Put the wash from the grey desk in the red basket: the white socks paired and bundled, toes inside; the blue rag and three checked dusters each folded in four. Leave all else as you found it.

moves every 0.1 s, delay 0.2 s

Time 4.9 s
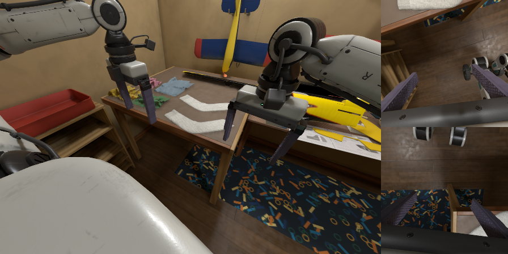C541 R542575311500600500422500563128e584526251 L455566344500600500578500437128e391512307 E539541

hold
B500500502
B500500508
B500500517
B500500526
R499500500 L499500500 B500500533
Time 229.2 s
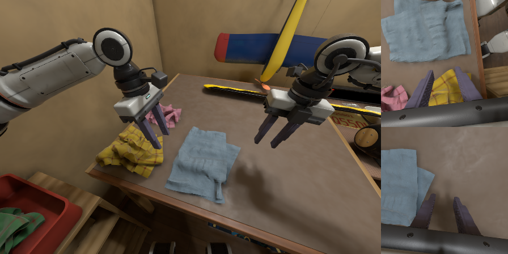C545 R561585315491600502596509473042e624526266 L476583316520598493469500405050e398538291 E500545

R500500500
R499501501500500500491 L502501499500500500492
R495505504500502500500 L510504492
R491510507500505499482 L519508484500500500484
R488514510500507498500 L527512477
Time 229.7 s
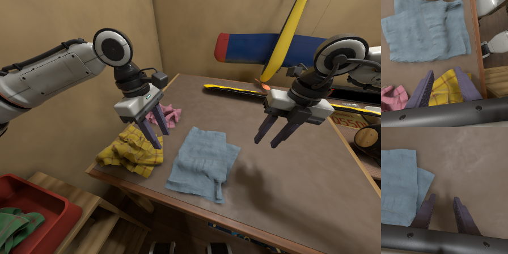C545 R561586316492600502595508471042e623526267 L478583315520598493469500405050e399539291 E500545

R485516513500508498479 L533514472500500500476
R484518513499509498500e484499519 L536515470e523503511
R484518513499509498493 L536516470500500500493
R487517511500507499500 L532517474
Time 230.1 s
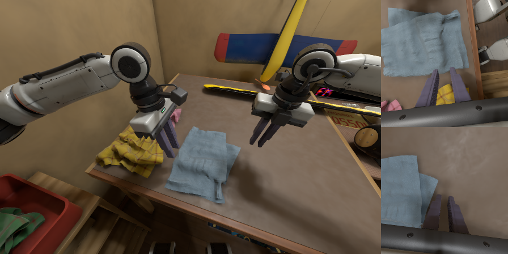C545 R554593321495600501591505460016e617527275 L492589303520598493469500405026e407541295 E500545

R489518509500505499500 L527519478
R491518507500503498500 L523521481
R492517506499503498493 L521522484500500499495
R495516504499502498500 L517522487
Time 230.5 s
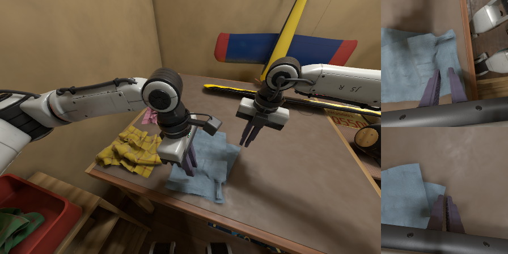C545 R550600325497600501588503453007e611528281 L504597294519598494469500405019e418544299 E500545

R497516503500501499500 L513522490
R498515502 L508519495
R499514501500500500500 L503517498
R500512500 L500513500
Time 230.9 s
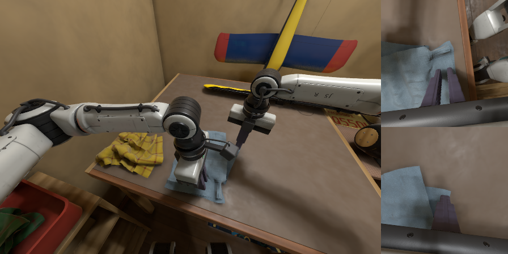C545 R547608326500600500587500450000e608531284 L511607288520598494469500405014e423550300 E500545

R500510500 L499511500
R500505500
hold
L500503500
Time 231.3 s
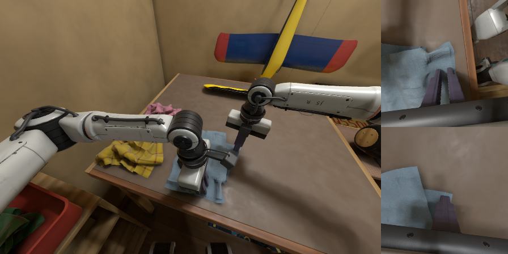C545 R547612327500600500587500450000e608533284 L511611288520598494469500405014e423552299 E500545

hold
R500501501
R499501505500498500500
R499501510500496500500
R498502514500494500500
R498502517500493500500
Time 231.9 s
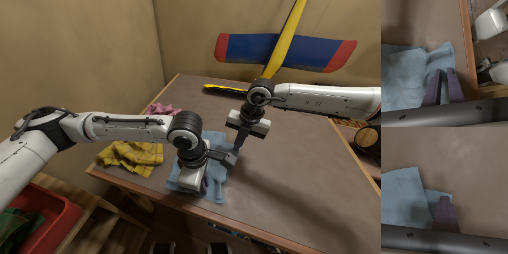C545 R547612329500600500588500453000e607533285 L511611288520598494469500405014e423552299 E500545

R497501518500493500500
R496502517500493500500
R495502517500493500500
R495502517500493500500
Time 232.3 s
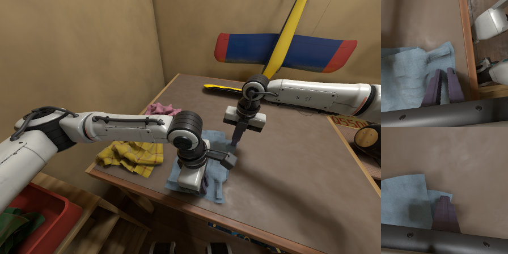C545 R546612336500600499593500462000e602534289 L511611288520598494469500405014e423552299 E500545

R495502515500493500500
R496502512500494500500
R497502507
hold
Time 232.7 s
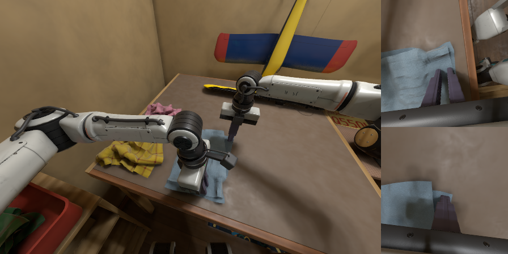C545 R544612342500600499596500471000e597535292 L511611288520598494469500405014e423552299 E500545

hold
hold
R501502503
R502502505500501500500
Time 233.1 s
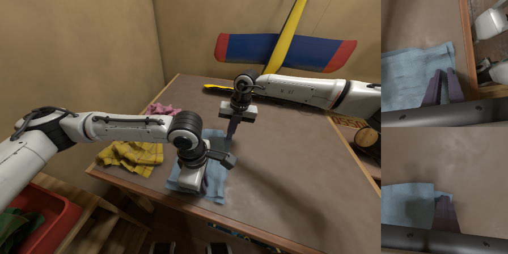C545 R544612343500600499596500472000e597535292 L511611288520598494469500405014e423552299 E500545

R502502505
R503501505500501500510
R502495503500502501507
R499490502500502501525
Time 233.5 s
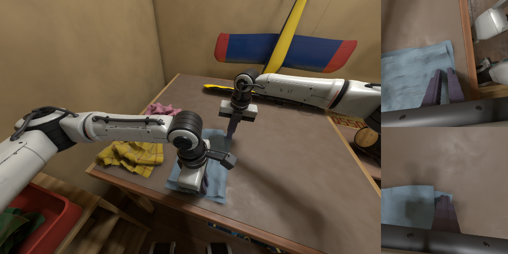C545 R544612345500600500596500471000e596535292 L511611288520598494469500405014e423552299 E500545

R495490502501501501500
R491494503500501501540
R488498504500500500540
R485499505500500500539
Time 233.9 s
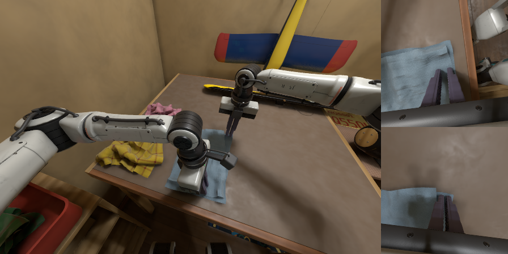C545 R542609346499600500595501469027e595533293 L511611288520598494469500405014e423552299 E500545

R487500504
R493502503
R497505501
R499508500
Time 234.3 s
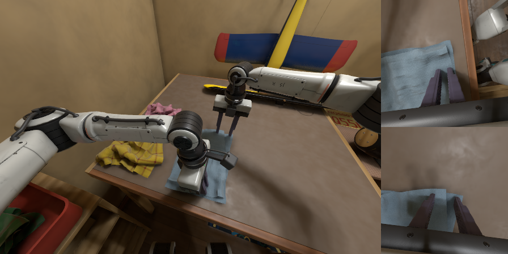C545 R537609348499600500595501469057e591534295 L511611288520598494469500405014e423552299 E500545

R500508500e500501500
R501507501500500500490e501499499
R503505500
R505503498500500500490
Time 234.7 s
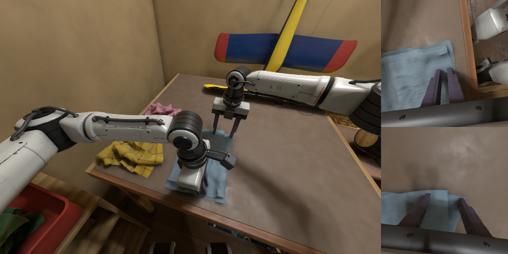C545 R537613348499600500595501469066e591535295 L511612288520598494469500405014e423552299 E500545

R507501498500500501490
R508501498500500501490
R508502497500500501490
R507502498500500500490
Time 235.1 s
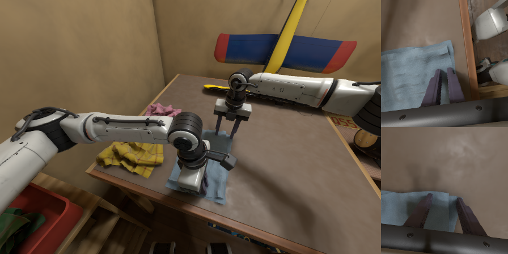C545 R540613347497600500595502469050e593535294 L511612288520598494469500405014e423552299 E500545

R507502498500500500490
R506502498500500500490
R504501499500500501490
R503501499500500500490
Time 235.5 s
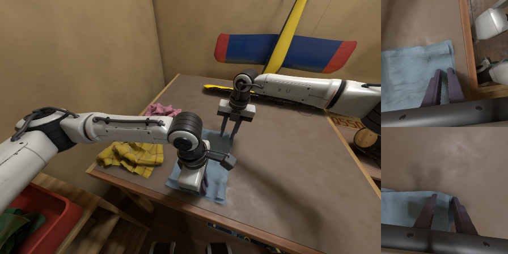C545 R542613346497600501595503469027e596535293 L511612288520598494469500405014e423552299 E500545

R502502499500500500490
hold
hold
hold
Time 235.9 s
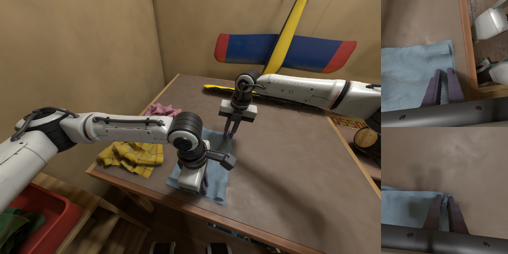C545 R543613346497600501595503469016e597535292 L511612288520598494469500405014e423552299 E500545

hold
R501494500 L499497501500500500503
R501487500500500500503 L499490501500500500505
R501481500 L499484501500500500500
R501478500500500500505 L498480501500500500511
R502479499 L497480503
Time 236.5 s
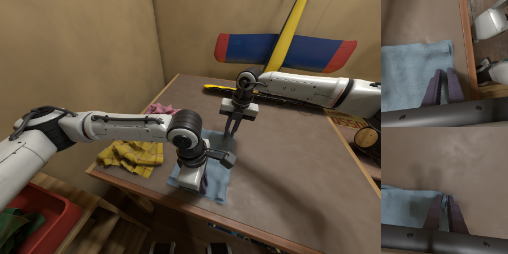C545 R543609345497600501595503469016e598533291 L510609289520598494469500405014e422550299 E500545

R504480497500500500504 L495481506500500501509
R510481491 L490481513
R517482485500500501500 L485481520500500501509
R522483479500499501500 L480480527
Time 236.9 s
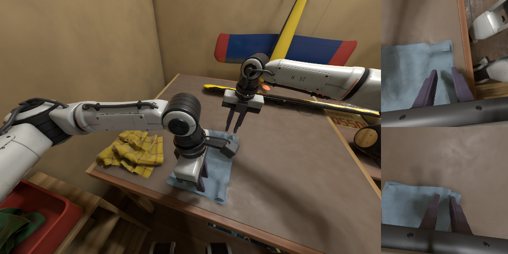C545 R546599344497600501595504469023e600529289 L508599292519598494469500405034e421546300 E500545

R526482476500499502503 L476480531500500501509
R529483473500499502500 L473481534
R530484471 L473482534500500501509
R528485472499499501500 L474483534501500502500
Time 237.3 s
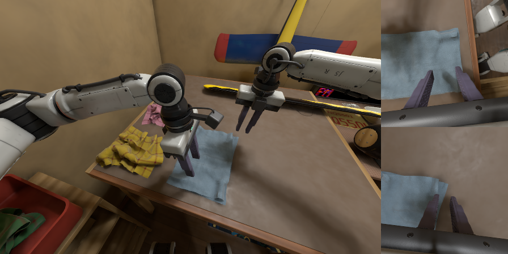C545 R555592335494600502595506470026e614527278 L499591303519598494469500405052e413541298 E500545

R526487475499498501504 L476484531501500502509
R523489479500499501500e509501486 L480487526e492489497
R517491484e513500480 L484490520
R509496491500500501500e507496487 L491495511
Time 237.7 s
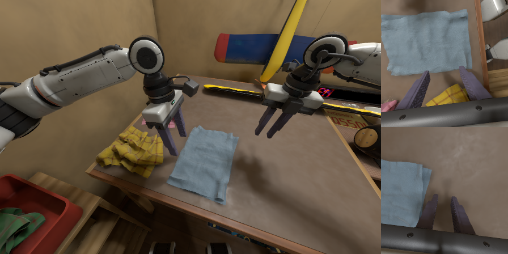C545 R568585322493600502596508472030e624527266 L487583319517598494469499405070e408537296 E500545

R503499497e502498496
hold
hold
hold
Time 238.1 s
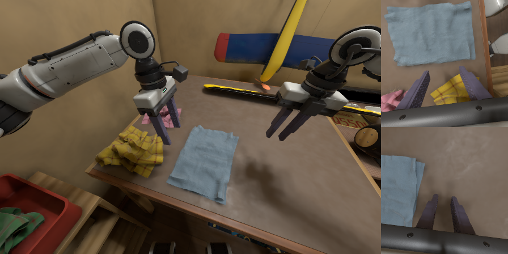C545 R571583320492600502596509472030e626526263 L485581321517598494469500405070e408535296 E500545

hold
L512507500501500502504
L526515500501500504509
L536521500502501506500
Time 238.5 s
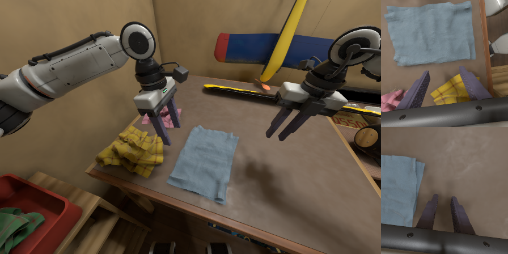C545 R571583320492600502596508472030e626526263 L488584321515599495469500405070e410536297 E500545

L540524500503501506513
L539525499502501505500
L534526498502501505500
L525526498502501504500
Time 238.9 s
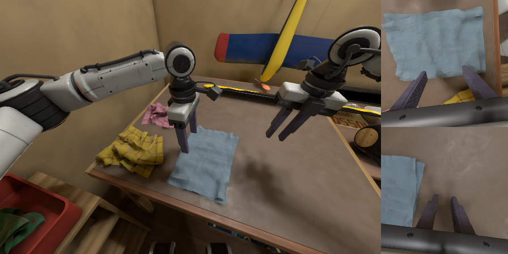C545 R571583320492600502596508472030e626526263 L505594321505600497468499405083e428538302 E500545

L516525498502500503503e519506501
R500500500 L510524499502500502500
L507522499501501502500
L504519499
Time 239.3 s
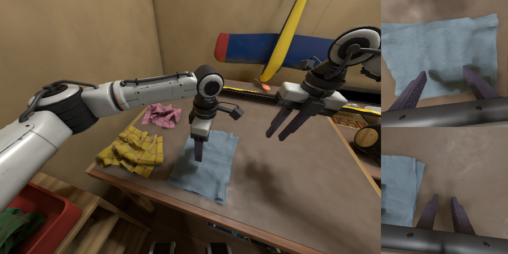C545 R571583320492600502596508472030e626526263 L512605320500600500467500406086e439541302 E500545

L501516499
L500513500
L500510500
L500505500
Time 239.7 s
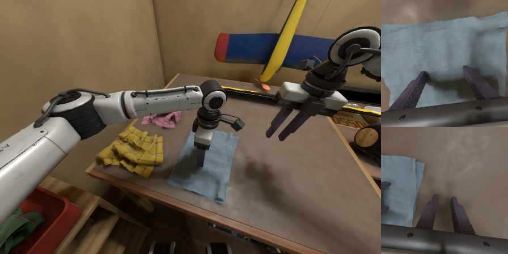C545 R571583320492600502596508472030e626526263 L513612320500600500467499406086e440545302 E500545

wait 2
L499503500500500500490
L499503500500500500490
L500503500500500500490
hold
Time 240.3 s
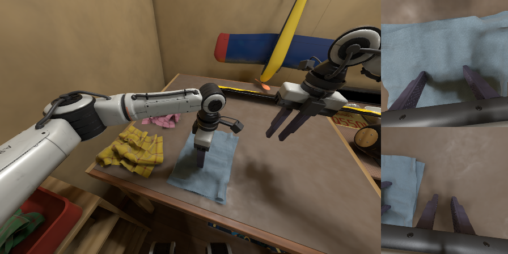C545 R571583320492600502596508472030e626526263 L513612320500600500467500406086e440545302 E500545

L499503500500500500495
hold
hold
hold
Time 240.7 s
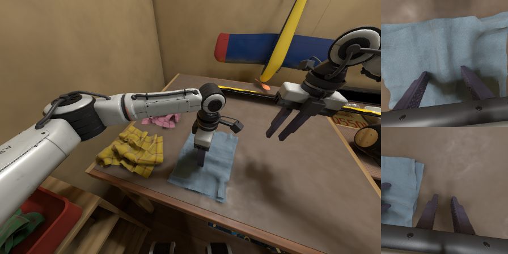C545 R571583320492600502596508472030e626526263 L513612320500600500467500406072e440545302 E500545

L500503500500500500490
L500503500500500500490
L500503500500500500495
hold
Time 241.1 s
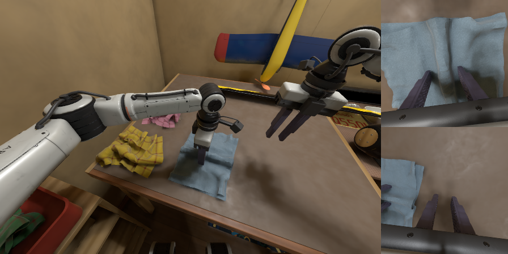C545 R571583320492600502596508472030e626526263 L513612320500600500467500406057e440545302 E500545

hold
hold
L499503500500500500490
L499503500500500500490
L499503500500500501495
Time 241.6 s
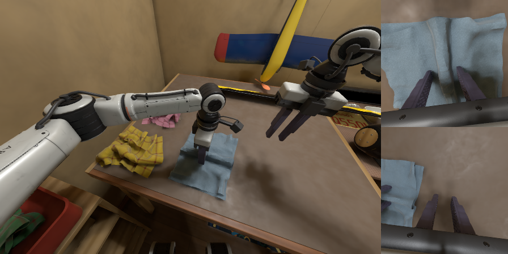C545 R571583320492600502596508472030e626526263 L513612320501600500467500406047e440545302 E500545

hold
hold
hold
L500503500500500500490
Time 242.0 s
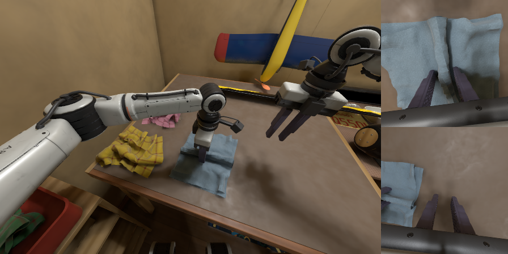C545 R571583320492600502596508472030e626526263 L513612320500600500467500406042e440545302 E500545

L500503500500500500490
L499503500500500500495
hold
hold
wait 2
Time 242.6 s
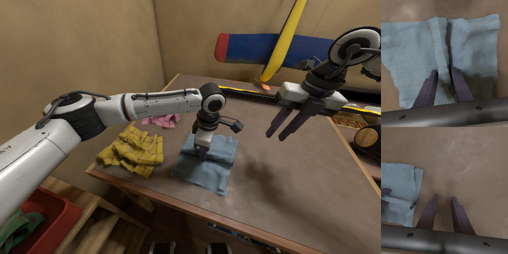C545 R571583320492600502596508472030e626526263 L513612320500600500467500406033e440545302 E500545

hold
L499503500500500500490
L499503500500500500490
L500504500499500500495
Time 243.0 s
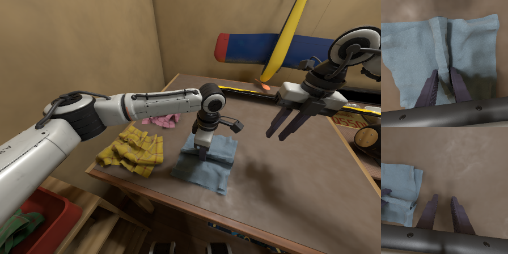C545 R571583320492600502596508472030e626526263 L513612320500600500467500406019e440545302 E500545

hold
hold
hold
L499503499500500500493
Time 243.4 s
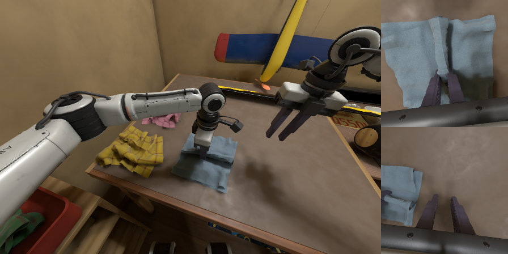C545 R571583320492600502596508472030e626526263 L513612320500600499467500406014e440545302 E500545

L499503499500500500493
hold
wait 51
L500497500
L500490500
